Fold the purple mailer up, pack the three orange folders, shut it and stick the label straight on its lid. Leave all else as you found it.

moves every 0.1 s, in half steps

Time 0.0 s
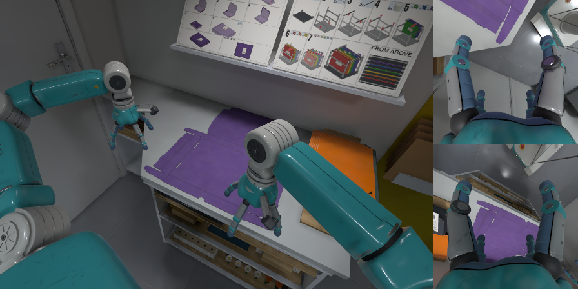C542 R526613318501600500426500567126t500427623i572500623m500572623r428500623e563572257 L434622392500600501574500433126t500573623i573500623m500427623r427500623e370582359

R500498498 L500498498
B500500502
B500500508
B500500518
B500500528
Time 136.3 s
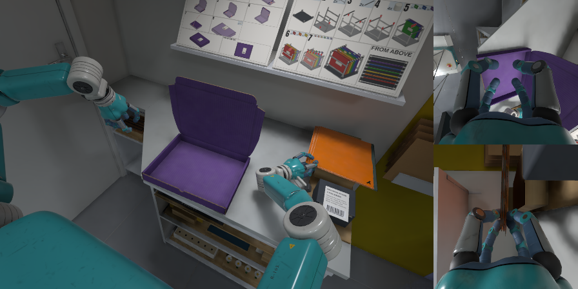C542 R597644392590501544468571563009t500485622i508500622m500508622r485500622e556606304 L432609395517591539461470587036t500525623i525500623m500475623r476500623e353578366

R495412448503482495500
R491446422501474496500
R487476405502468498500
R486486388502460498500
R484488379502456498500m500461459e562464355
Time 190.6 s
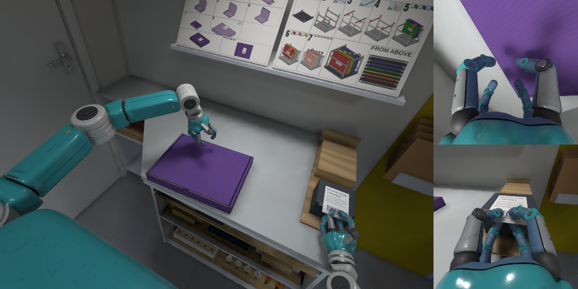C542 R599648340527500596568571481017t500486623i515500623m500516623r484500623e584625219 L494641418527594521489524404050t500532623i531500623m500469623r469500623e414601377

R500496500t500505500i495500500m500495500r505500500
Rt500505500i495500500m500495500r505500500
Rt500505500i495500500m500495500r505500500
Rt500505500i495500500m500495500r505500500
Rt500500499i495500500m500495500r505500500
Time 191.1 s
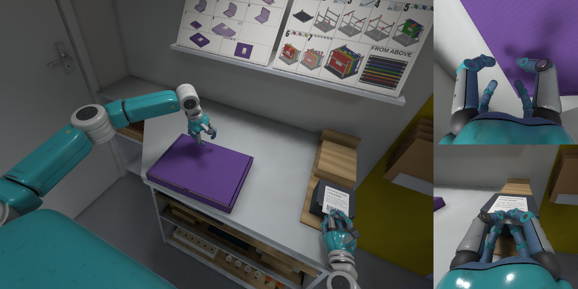C542 R599648340527500596568571481005t500492624i509500624m500509623r491500623e584625219 L494641418527594521489524404050t500532623i531500623m500469623r469500623e414601377

Rt500499500i494500500m500494500r505500500
R500490498i498500499m500494499r506500499
R496476501t500505498i494500497m500495497r505500497
R479440507498500500500t500509496i489500493m500489493r511500493
R452412515497500503500t500510495i486500492m500487491r512500492
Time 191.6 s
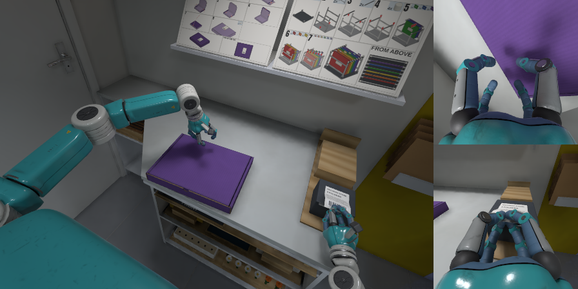C542 R598642340527501596568571480002t500492623i508500624m500507624r493500623e585620220 L495641418527594521489524404050t500532623i531500623m500469623r469500623e414601377

R415426523495498503500t500509495i486500491m500486491r513500491
R388462531491498504500t500507496i488500493m500489493r511500493
R377482535489498506500
R373484536489498506500
R375486536489498505500
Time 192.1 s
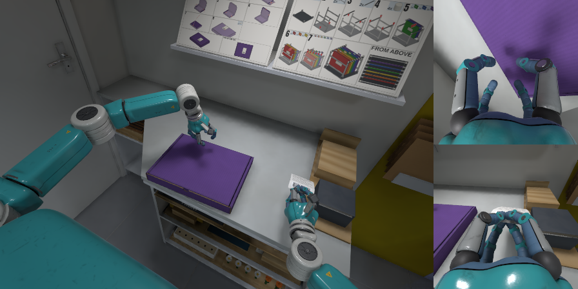C542 R565631350525511596565572475001t500493623i507500623m500507623r493500623e588616233 L494641418527594521489524404050t500532623i531500623m500469623r469500623e414601377

R375488538489498505500
R376494543491498504500
R380502549494500501500
R381510557496500501500
R386516560498498502500
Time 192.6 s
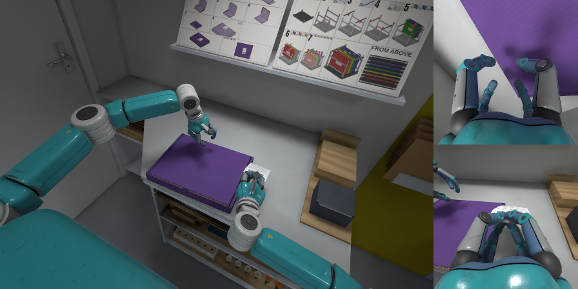C542 R535632362524518595563571471001t500493623i507500623m500507623r493500623e581629270 L494641418527594521489524404050t500532623i531500623m500469623r469500623e414601377

R386518560498498502500
R386518560
R386518560498498500500e407530600
R384520560e401526589
R384520560498498500500e396516578
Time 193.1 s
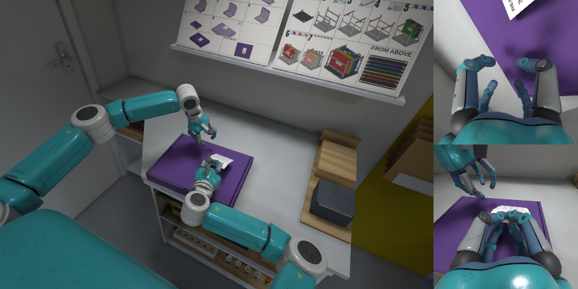C542 R501639380523520595563571470001t500493623i507500623m500507623r493500623e558638299 L494641418527594521489524404050t500532623i531500623m500469623r469500623e414601377

R392518557e401512563
R434510533t500508496i488501493m499488493r512501493e440504534
Rt500507496i489501494r511501494
R500496498i489501494r511501494
Ri489501494r511501494
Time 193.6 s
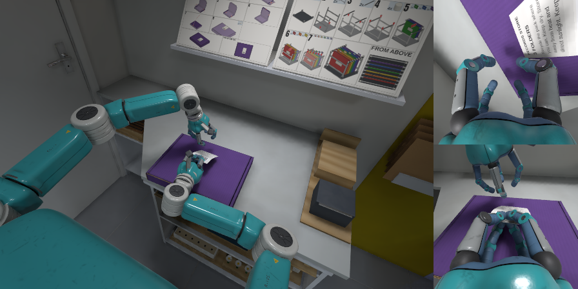C542 R489641387522520595563571470000t500493623i507500623m500507623r493500623e543639308 L494641418527594521489524404050t500532623i531500623m500469623r469500623e414600377

R500498498i489501494m499489494r511501494
R500508500500498502500i489501494r511501494
R500518502498494502500i489501494r511501494
R500522502494494501500i489502493m499489493r511501494
R500522500489496505500i489502493m499489493r511502494 L502498498
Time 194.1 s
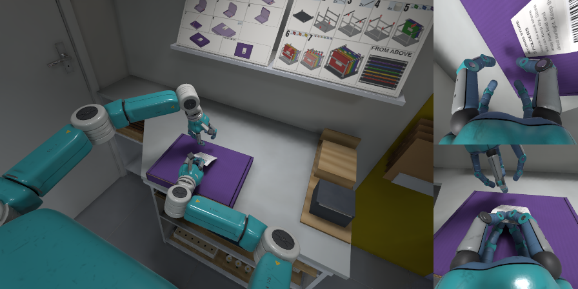C542 R489645387519524595563572470001t500493623i507500623m500507623r493500623e545640307 L494641418527594521489524404050t500532623i531500623m500469623r469500623e414600377

R498518498483498506500i489502493m499488493r511502493 L515508486
R497516497479500509500i489502494r511502494 L530520477
R499512496477500509500i489502494m499489494r511502494 L535526472
R499510496477500509500i489502494m499489494r511502494 L533524472
R497504497487500505500i489502494r511502494 L521514483
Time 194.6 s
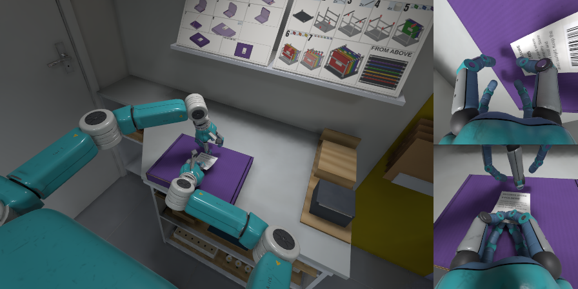C542 R489650387516542590558569457001t500493623i507500623m500507623r493500623e544640307 L502646413527594521489524404050t500532623i531500623m500469623r469500623e420603375

Ri489502494m499488493r511502494
Ri489502494m499488493r511502494
Ri489502494m499488493r511502494
Ri489502494m499488493r511502493 L499498496
Ri489502494m499488493r511502493 L496504493
Ri489502494m499488493r511502493 L494512489
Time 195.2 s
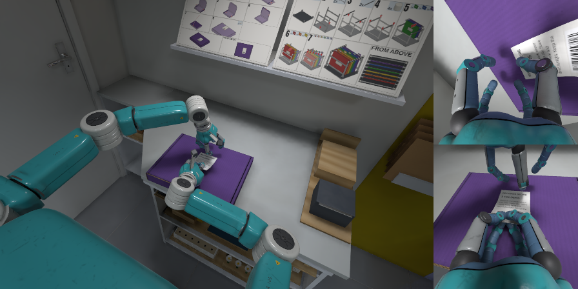C542 R489651387516543589558569456001t500493623i507500623m500507623r493500623e544640308 L503647412527594521489524404050t500532623i531500623m500469623r469500623e420604375

Ri489502494m499488493r511502494 L493514485
Ri489502494m499488493r511502494 L495514485
Ri489502494m499488493r511502494 L496516491
Ri489502494m499488493r511502494 L497518497
Ri489502494m499488493r511502494 L500518498
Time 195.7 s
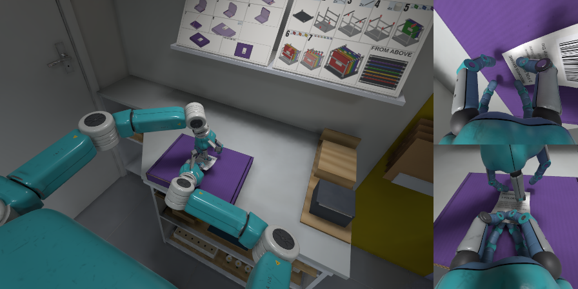C542 R489650387516543589558569456001t500493623i507500623m500507623r493500623e544640307 L501652409527594521489524404049t500531623i531500623m500469623r469500623e417606377

Ri489502494m499488493r511502494 L500520498
Rt500508495i488502493m499487492r512502492 L500518498500500500500
Rt500509495i487503492m499486491r514502492 L498518500
Rt500508495i489502493m499487492r512502492 Lt500503502r498500501
Rt500509495i487503492m499486491r513503492
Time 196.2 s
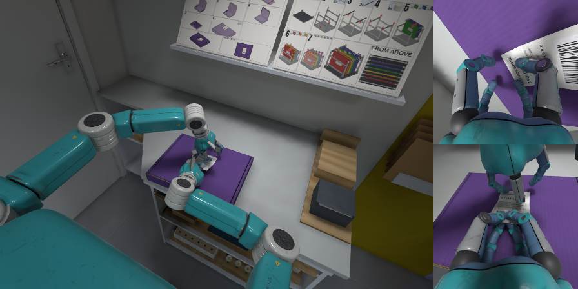C542 R489651387516543589558569456000t500493622i507500623m500507623r493500623e544640307 L501653409528594520489524404048t500530622i531500623m500469623r470500622e417606377

Rt500510494i485503491m499484490r515503490 Lt500504502r497500502
Rt500511494i485503491m499484490r516503490
Rt500508496i488502494m499487493r512502493 Lt500505502r496500502
R500494500t500503499i496501498m500496498r504501498
Rt500499500i501500500m500501500r499500500 Lt500506502
R500494500t500498500i502500500m500502500r498500500 Lr495500502
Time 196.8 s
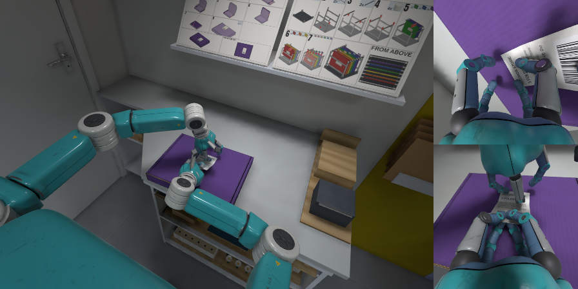C542 R489650387516543589558569456002t500492623i508500624m500508623r492500623e544640308 L501653409528594520489524404048t500530623i531500623m500469623r470500623e417606377

R500494500t500496499i503500499m500504499r497500499
R500494500t500496499i504500499m500504499r496500499 Lt500507503r494500502
R502494498t500489500i511500500m500513500r487500500
Rm500514500r486500500 Lt500508503
Ri509500501m500514500r489500501 Lt500509502r494500502
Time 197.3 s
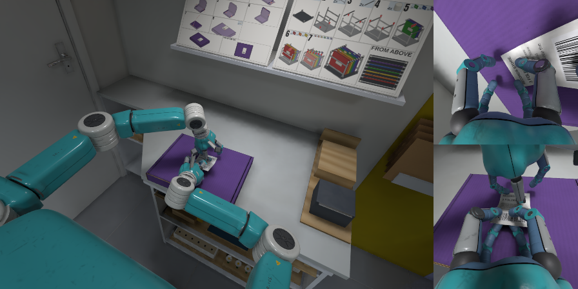C542 R488649386515543589558569457024t500481623i517500623m500518623r480500623e544639308 L501653409528594520489524403047t500530623i531500623m500469623r469500623e417606377

R502498500m500511499r496500500 Lr494500502
hold
Rm500506500r501500500 Lt500509502r494500502
Rm500505501 Lt500510502
Rm500504502 Lr493500502
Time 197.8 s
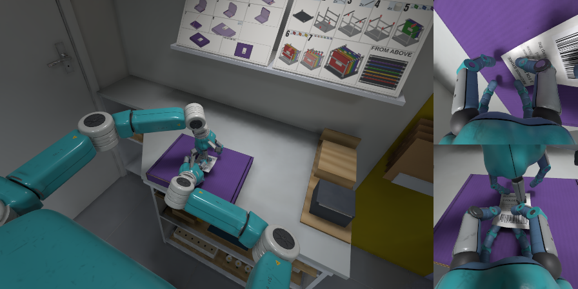C542 R488649386515543589558569457031t500480623i521500624m500524622r478500623e544639308 L502653409528594520490524403048t500530623i531500623m500469623r469500623e417606377

Rm500503502
R501498496m500502502r501500500 Lt500511501
R500496492m500501501
R497492488m500500501
R497490484m500499500 Lr492500502
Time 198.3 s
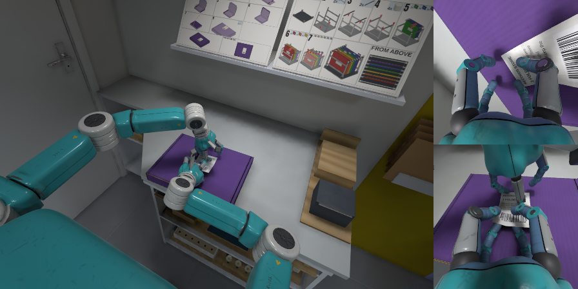C542 R488649385516543589558569456033t500480623i521500624m500526624r479500623e544639308 L502653409528594520490524404050t500532623i531500623m500469623r469500623e417606377

R494488481m500497499 Lt500510502
R491488479m500496499
R489486478
R489484476
R492490483 Lt500508502r492500501
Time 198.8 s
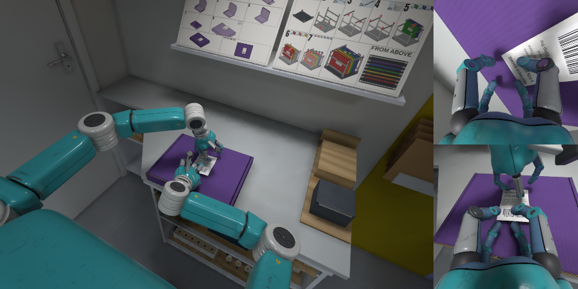C542 R486645379516543589558569456029t500480623i521500624m500522623r479500623e544638308 L501653409528594520489524404051t500533623i531500623m500469623r469500623e417606377

Rm500499500
Lr491500502
Lt500505502i499500499m500501500r497500501
Lt500497500i493500498m500507499r506500499
Lt500492499i487500496m500512497r513500497
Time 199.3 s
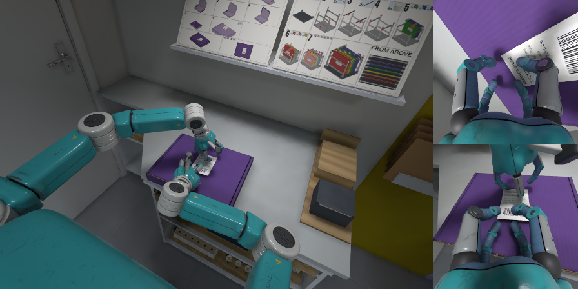C542 R485645378516543589558569456028t500480623i521500624m500521623r479500623e544638308 L501653409528594520489524403046t500531622i528500622m500471622r471500622e417606377

R500498502 L498518500t500491498i487500496m500514496r515500496
Lt500494499i494500498m500507498r507500498
Lt500508503i510500503m500490503r490500503
R500498500 Lt500512504r487500503
Lt500514505i511500503
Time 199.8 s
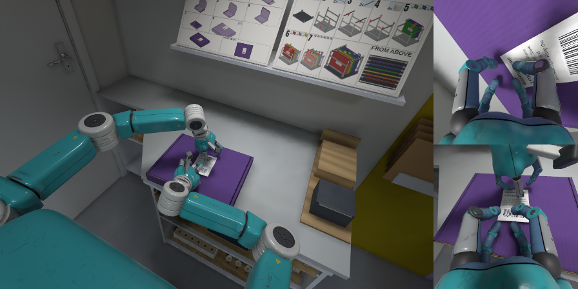C542 R486645379516543589558569456028t500480623i521500624m500521623r479500623e544638308 L501654409528594521489524404039t500524621i528500623m500471623r476500621e417607377

Lt500515504r489500502
Lt500515504m500498500r489500503
Lt500516504r489500503
Lt500517504r489500503
Lt500517504r489500503
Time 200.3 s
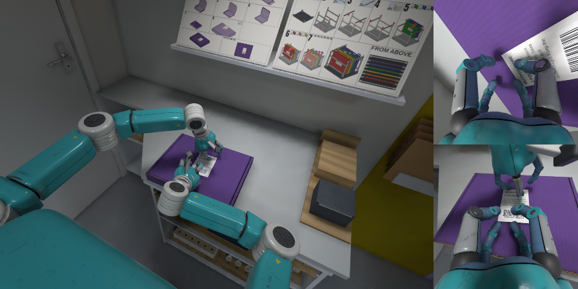C542 R486645379516543589558569456028t500480623i521500624m500521623r479500623e544638308 L501653409528594521489525404046t500528622i531500623m500468623r471500622e417606377

Lt500518503r489500502
R508488482498498500500e511504494 L499504496t500518503r489500502
R524472452494494499500e535496482 L499482496t500518503r489500502
R550464438489488498500e565480467 L495472487t500515502r491500502
R577468442485484497500e595454446 L490472474t500504500r501500500
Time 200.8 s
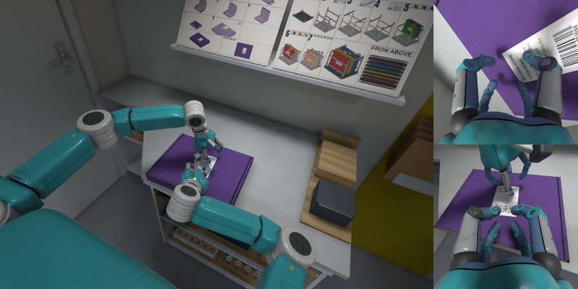C542 R494640369510549587561566456028t500480623i521500624m500521623r479500623e552636304 L501649408528594520489524404064t500545625i531500623m500468623r460500625e417605377

R594474451481482496500e607446427 L484486463t500490499r506500499
R599474456481482496500e598454413 L483504461t500487498r508500498
R599476456481482496500e587462403 L485522469t500489498
R599476456481482496500e574462398 L493526485
R575480467485486497500 L497520497r501500500
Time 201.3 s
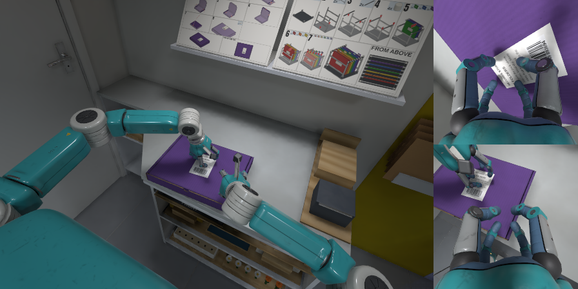C542 R521634357499563578571555456028t500480623i521500624m500521623r479500623e577624280 L498653401528594521489525404050t500532623i531500623m500468623r468500623e411605379

R535490484 L500510498
L500498500
L500482502t500501501
R498498500500500500500 L496470493
R498496498 L488472474
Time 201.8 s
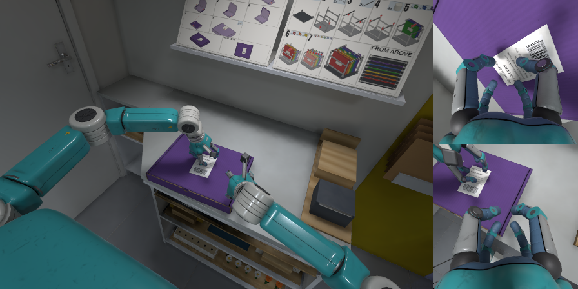C542 R523634356498564577572554457028t500480623i521500624m500521623r479500623e580622275 L497649399528594521489524404050t500532623i531500623m500468623r468500623e411604379

L484488463
R500498498 L484506463
L488520472
L495526485
L497522497
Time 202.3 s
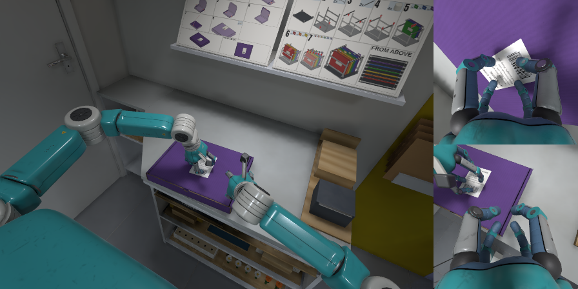C542 R523634356498564577572554457028t500480623i521500624m500521623r479500623e580622275 L494653392528594521489525404049t500531623i531500623m500468623r468500623e407604380

L498510498
L498498500
L498476500
L479454505
L441442511
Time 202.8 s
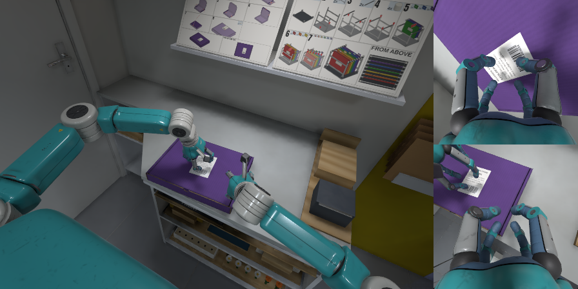C542 R523634356498564577572554457028t500480623i521500624m500521623r479500623e580622275 L491647393528594521489525404050t500532623i531500623m500468623r468500623e405602380

L412448517500500500500
L399458524
L397464525
L397466525
L397468527
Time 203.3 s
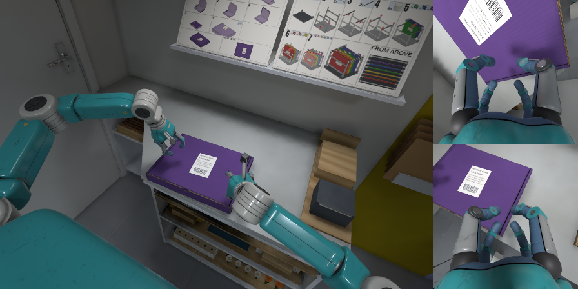C542 R523634356498564577572554457028t500480623i521500624m500521623r479500623e580622275 L463636400528594521489525404050t500532623i531500623m500468623r468500623e379597382

L399468526
L422476519
L461488509
hold
hold
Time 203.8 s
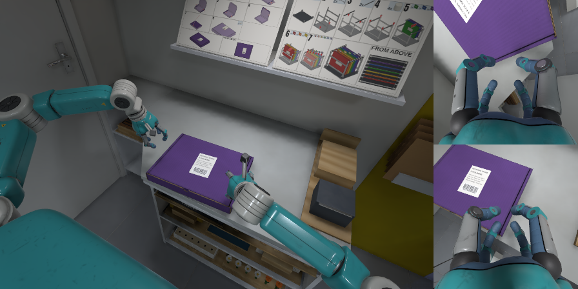C542 R523634356498564577572554457028t500480623i521500624m500521623r479500623e580622275 L450633404528594521489524404050t500532623i531500623m500468623r468500623e365595379

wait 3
R499496496
hold
L500496498
R498496498
hold
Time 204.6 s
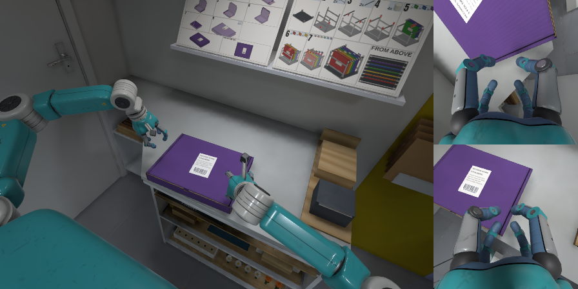C542 R522634356498564577572554457028t500480623i521500624m500521623r479500623e580621275 L450633404527594521489524404050t500532623i531500623m500468623r468500623e365595379

L506500499498496500500t500504500i504500500m500496500r496500500
R500498498 L545510492491480506500t500512500i513500500m500488500r488500500
L587522487483462514500t500512500m500487500r487500500
L609528484477454517500m500490500r490500500
L609530482477452517500
